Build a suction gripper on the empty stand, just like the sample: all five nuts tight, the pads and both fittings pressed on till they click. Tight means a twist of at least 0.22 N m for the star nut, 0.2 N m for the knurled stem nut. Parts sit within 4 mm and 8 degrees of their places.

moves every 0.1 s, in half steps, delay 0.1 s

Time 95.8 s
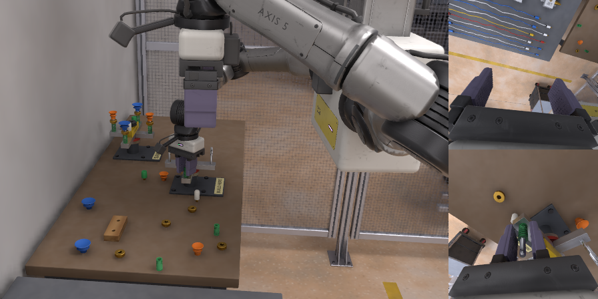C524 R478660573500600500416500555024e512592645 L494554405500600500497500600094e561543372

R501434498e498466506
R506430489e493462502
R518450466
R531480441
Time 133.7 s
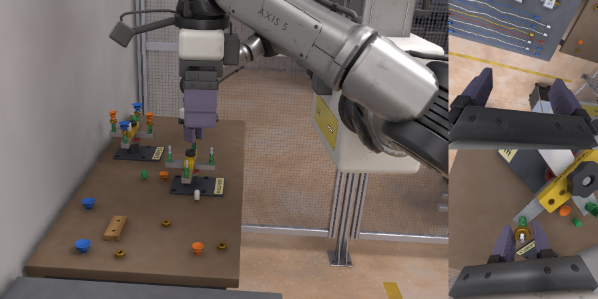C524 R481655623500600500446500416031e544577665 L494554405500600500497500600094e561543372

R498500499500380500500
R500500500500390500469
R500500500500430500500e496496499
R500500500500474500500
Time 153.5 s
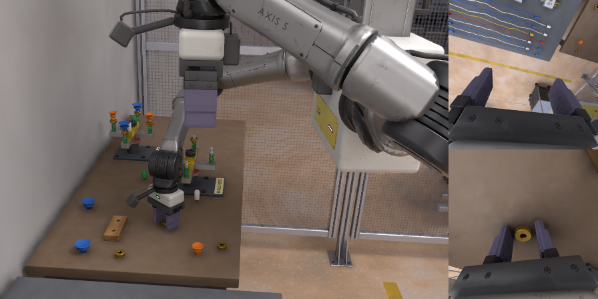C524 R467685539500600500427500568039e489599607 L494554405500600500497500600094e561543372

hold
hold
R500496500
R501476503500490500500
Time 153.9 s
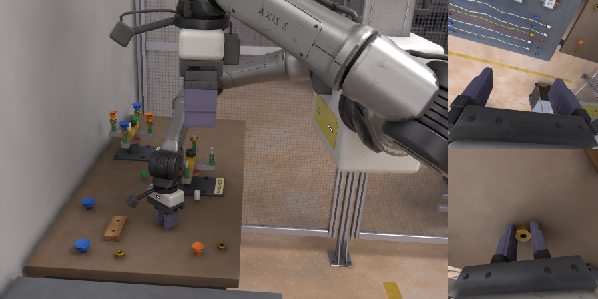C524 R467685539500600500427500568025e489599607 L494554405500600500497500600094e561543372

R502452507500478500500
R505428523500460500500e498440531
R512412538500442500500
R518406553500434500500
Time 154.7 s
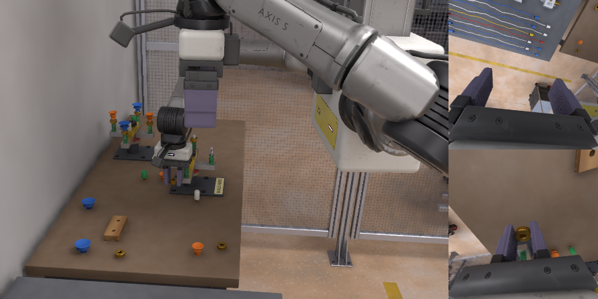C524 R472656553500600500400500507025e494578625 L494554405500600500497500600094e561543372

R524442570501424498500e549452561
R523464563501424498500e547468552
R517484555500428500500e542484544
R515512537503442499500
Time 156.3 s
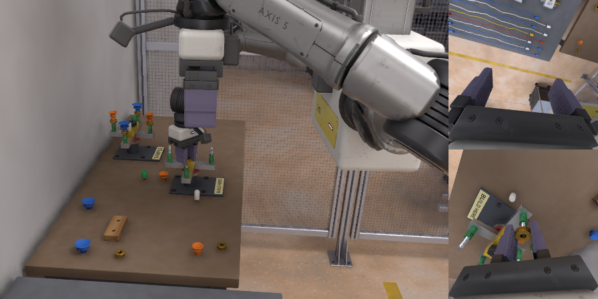C524 R478652574500600500431500427025e507572642 L494554405500600500497500600094e561542372

R500512500500548500500
R500504500500594500500e503512503
R499504502500616500500
R499504502500620500500e505514504
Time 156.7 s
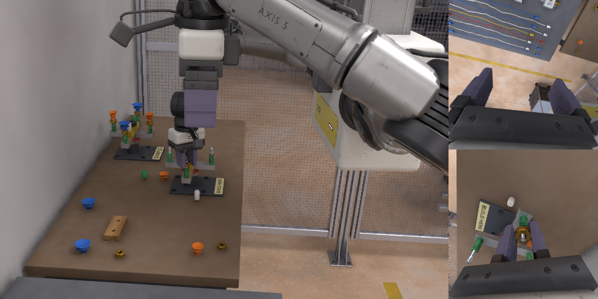C524 R478654573500600500411500455025e507575642 L494554405500600500497500600094e561542372

R500504500500622500500
R500504500500622500500e503510503
R500504500500620500500
R500504500500622500500
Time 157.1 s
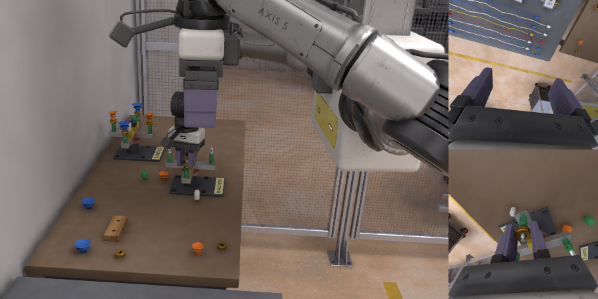C524 R478654573500600500409500541025e508577643 L494554405500600500497500600094e561543372

R500504500500622500500e505514504
R499504502500622500500
R499504502500620500500
R499504502500622500500e504514501
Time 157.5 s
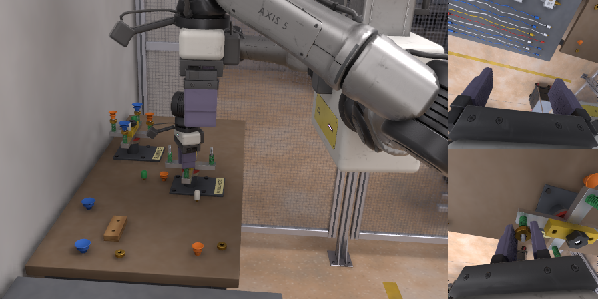C524 R478654573500600500475500597025e509580644 L494554405500600500497500600094e561542372

R499504502500622500500
R499504502500620500500
R499504502500622500500e504512501
R499504502500622500500
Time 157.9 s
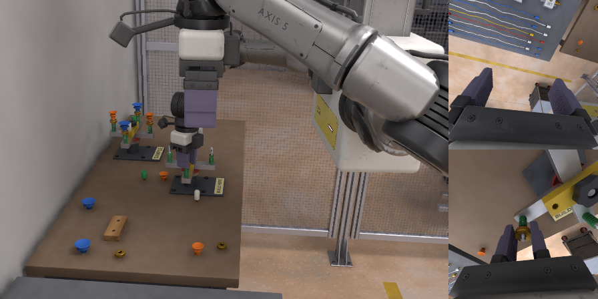C524 R478654573500600500559500581025e510583645 L494554405500600500497500600094e561543372

R499504502500622500500
R499504502500612500510e504512501
R499504502500572500506
R499504502500528500500
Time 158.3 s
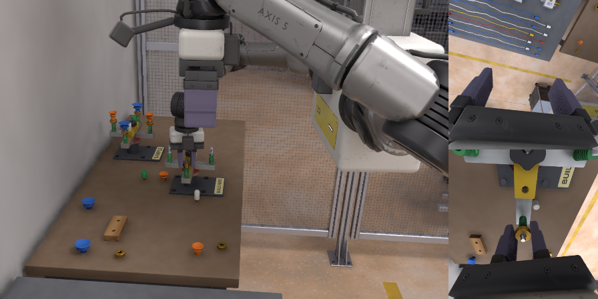C524 R478655573500600500600500507025e511586645 L494554405500600500497500600094e561543372

hold
R500500500498492499500
R500500500500450500500
R500500500500406500500
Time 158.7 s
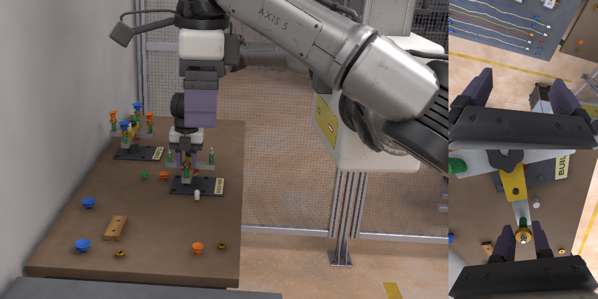C524 R478655573500600500600500497031e511586645 L494554405500600500497500600094e561543372

R500500500500386500500e494484498
R500498500500382500500
R500498500500380500500
R500500500500382500500e496488499
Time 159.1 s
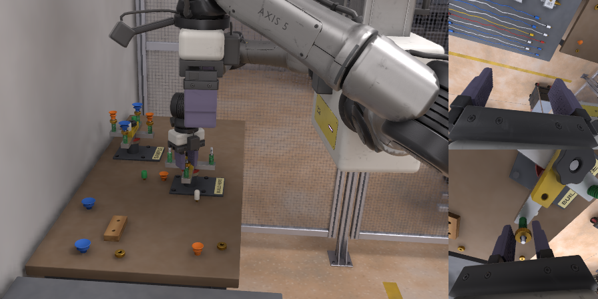C524 R478655574500600500574500568031e510583644 L494554405500600500497500600094e561543372

R500500500500382500500
R500498500500382500500e496486499
R500500500500380500500
R500500500500380500500e493482495
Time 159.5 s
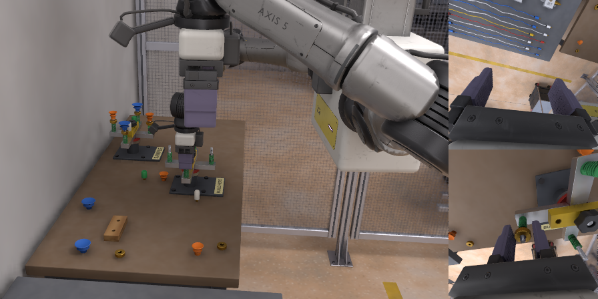C524 R478655574500600500495500600031e509581644 L494554405500600500497500600094e561542372

R500500500498382499500
R498498499498380499500
R500500500500380500500e496486499
R500500500499380502500
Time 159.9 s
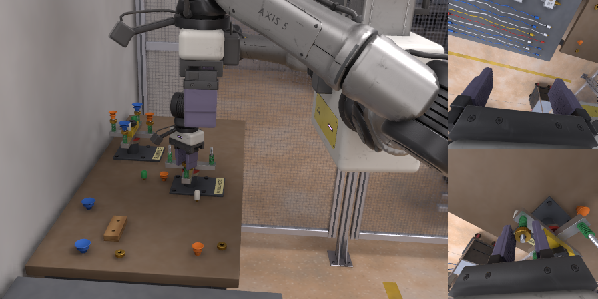C524 R478655574500600500419500559031e508578643 L494554405500600500497500600094e561542372

R500500500500382500500
R500500500500382500500e495486496
R500500500500382500500
R500498500500382500500
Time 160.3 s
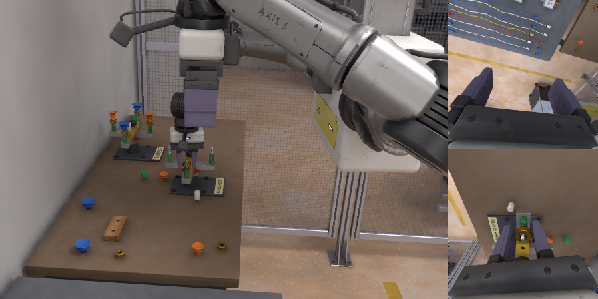C524 R478655573500600500403500474031e507575642 L494554405500600500497500600094e561542372

R500500500500382500500e493484495
R500500500500380500500
R500500500500380500500
R500498500500380500500e496486494
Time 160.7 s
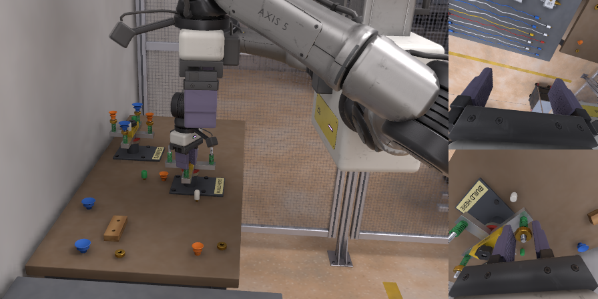C524 R478655574500600500459500409031e506572641 L494554405500600500497500600094e561543372

R500500500500382500500
R500498500500382500500e496486494
R500500500500382500500
R500500500500388500469e494482494
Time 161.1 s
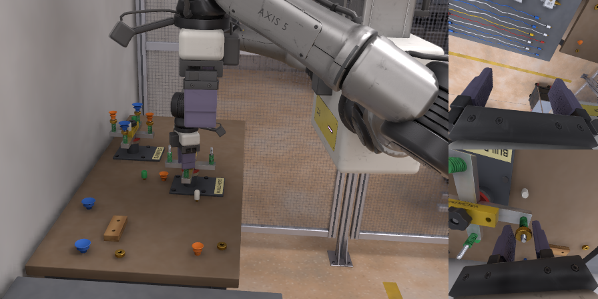C524 R478655574500600500544500410031e505570640 L494554405500600500497500600094e561543372

R500500500500430500500
R498500499500474500500
hold
hold
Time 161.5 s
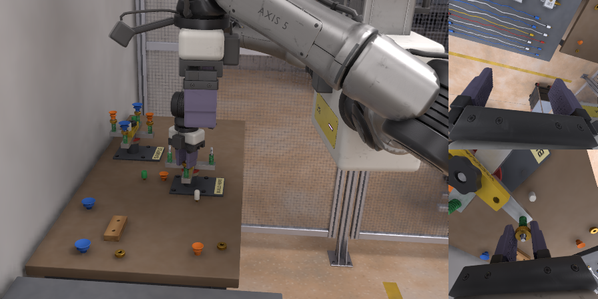C524 R478654573500600500584500446025e504567639 L494554405500600500497500600094e561542372

hold
R499502502500550500500
R499502502500600500500
R499502502500620500500
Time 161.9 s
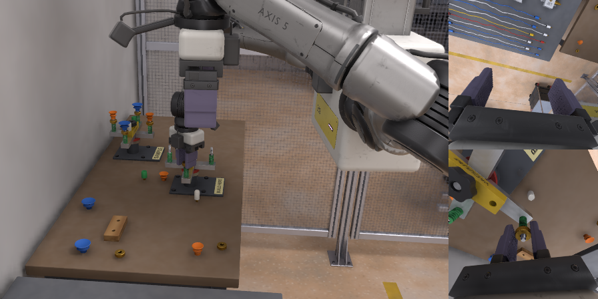C524 R478654573500600500569500427025e505568640 L494554405500600500497500600094e561542372

R499502502500620500500e503510503
R499502502500620500500
R499502502501620498500
R499502502501620498500
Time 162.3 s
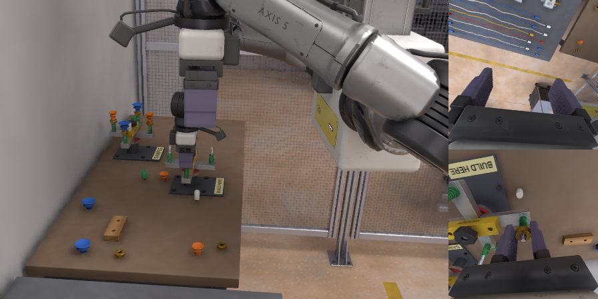C524 R478654573500600500488500401025e506571641 L494554405500600500497500600094e561542372

R499502502500620500500e503512503
R499502502500620500500
R499502502500620500500
R499502502500620500500e505514504
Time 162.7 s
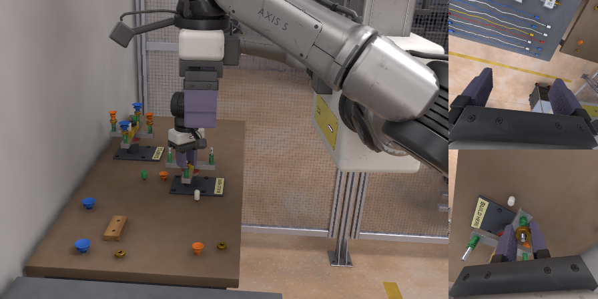C524 R478654573500600499415500447025e507574642 L494554405500600500497500600094e561543372

R499502502500620500500
R499502502501620498500
R499502502501618498500e502512501
R499502502500618500500
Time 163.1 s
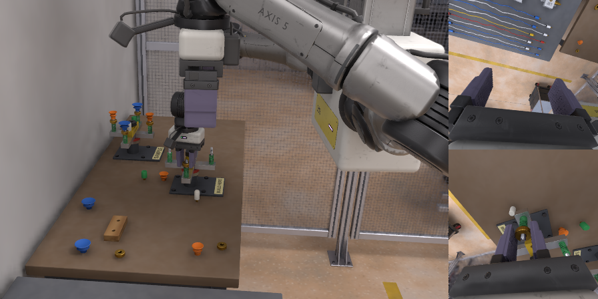C524 R478655573500600500405500532025e508577643 L494554405500600500497500600094e561542372

R499502502500618500500
R499502502501620498500e502510501
R499502502501620498500
R499502502500620500500
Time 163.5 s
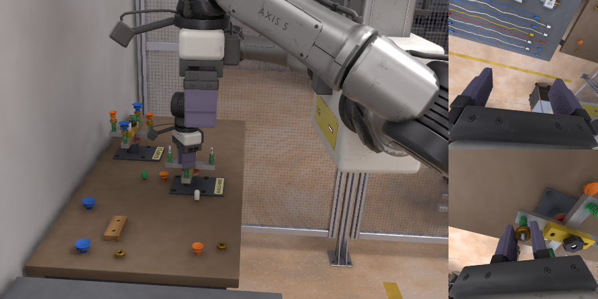C524 R478655573500600500464500593025e509579644 L494554405500600500497500600094e561543372

R499502502500618500500
R499502502500620500500e503512499
R499502502500618500500
R499502502500620500500
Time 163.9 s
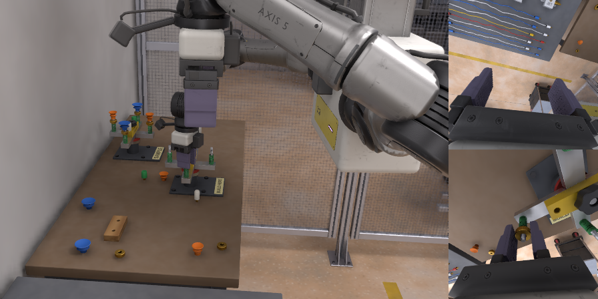C524 R478655573500600500549500587025e510582644 L494554405500600500497500600094e561543372

R499502502501620498500e504514501
R499502502501618498500
R499502502500610500510
R499502502500570500506
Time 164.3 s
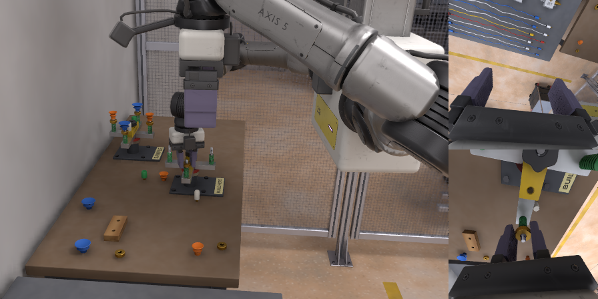C524 R478655573500600500598500518025e511585645 L494554405500600500497500600094e561543372

R499502502501526498500
hold
R501500498500490500500
R501500498500450500500e494486498
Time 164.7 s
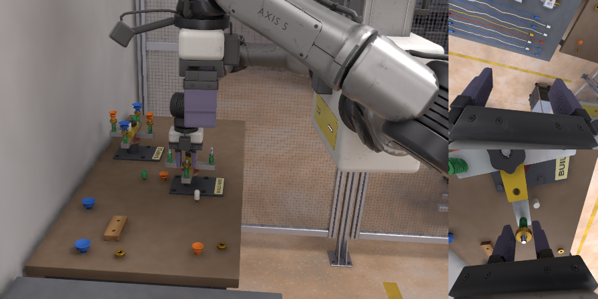C524 R478655574500600500600500496031e511587645 L494554405500600500497500600094e561543372

R500500500500406500500
R499498502499386502500
R500500500499382502500e496486499
R500500500500380500500
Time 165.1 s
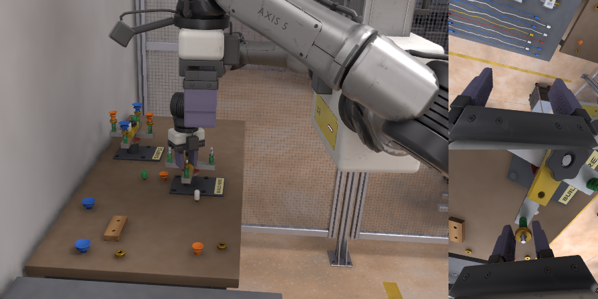C524 R478655574500600500580500560031e510584645 L494554405500600500497500600094e561543372

R498498499500380500500
R500500500500380500500e493484495
R502500501500382500500
R500500500500382500500
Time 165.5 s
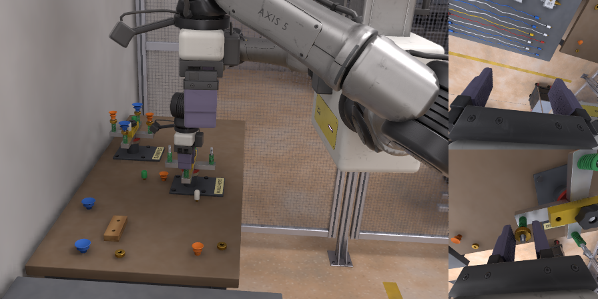C524 R478655574500600500503500600031e509581644 L495554405500600500497500600094e561543372

R500500500500382500500
R500500500500380500500e493482495
R500500500500380500500
R500500500500380500500
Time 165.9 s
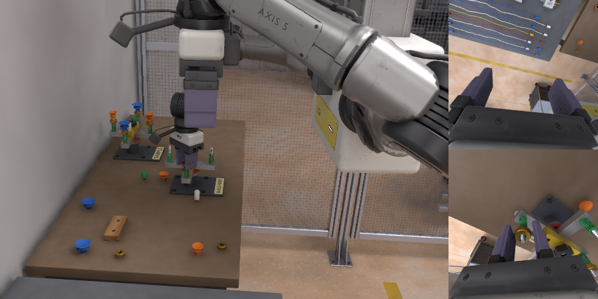C524 R478655574500600500425500566031e508578643 L494554405500600500497500600094e561543372

R500500500500380500500
R500500500500380500500e495484496
R500500500498382499500
R500500500498382499500
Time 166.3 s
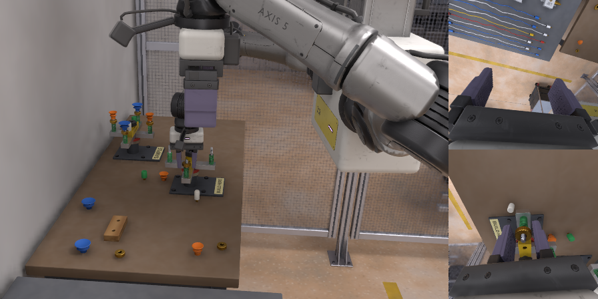C524 R478655574500600500401500483031e507576643 L494554405500600500497500600094e561543372

R500500500500380500500e493484495
R500498500500382500500
R498498499500382500500
R500500500500382500500e494484494
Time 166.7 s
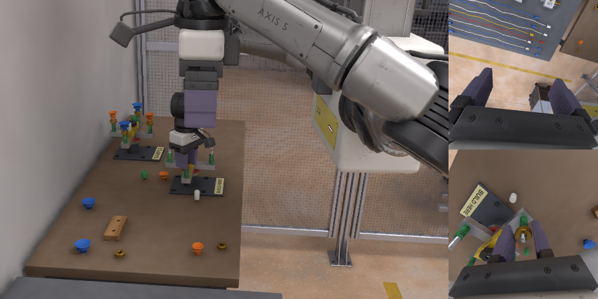C524 R478655574500600500450500413031e506573642 L494554405500600500497500600094e561543372

R500502500500380500500
R500500500500380500500
R500500500500380500500
R500500500500382500500e496486494
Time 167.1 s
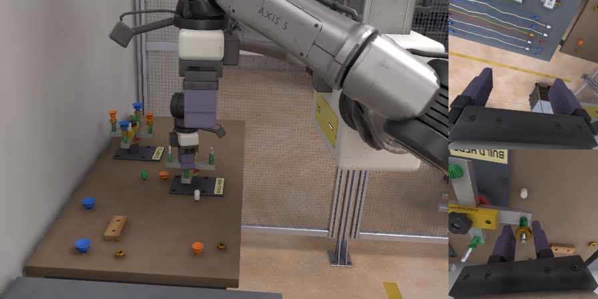C524 R478655574500600500537500407031e505570640 L494554405500600500496500600094e561542371

R500500500500390500469
R500498500500430500500
R500498500500476500500
R500502500500496500500
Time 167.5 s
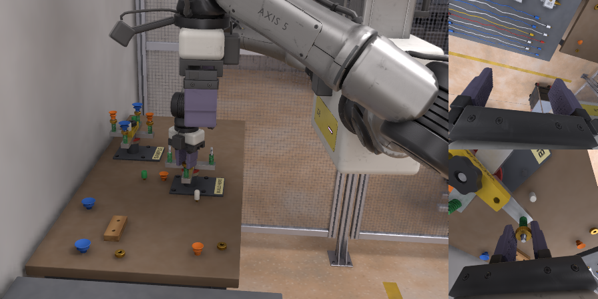C524 R478655573500600500585500447026e505568640 L495554405500600500497500600094e561543372

hold
hold
R499502502500550500500e501502503
R499502502500600500500
R499502502500620500500
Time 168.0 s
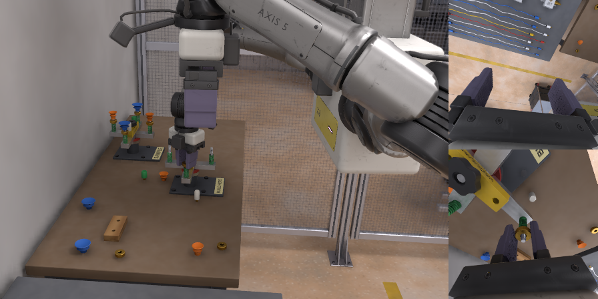C524 R478655573500600500577500437025e505568640 L494554405500600500497500600094e561543372

R499502502500620500500e504512506
R499502502500620500500
R499502502500620500500
R499502502500620500500e504516506
